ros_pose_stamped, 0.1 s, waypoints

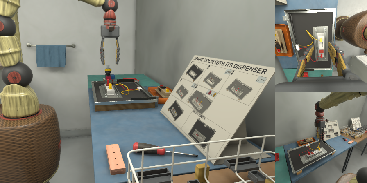R 472 69 185, 0 0 -100, -100 -9 0, 60. Camera 431 -1037 301, 17 95 -25, 99 -17 2
pose: {position: {x: 0.4721, y: 0.0695, z: 0.1852}, orientation: {x: 0.737, y: -0.676, z: 0.000, w: 0.002}}
gripper: {position: 0.0596}

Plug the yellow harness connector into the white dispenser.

finished: true
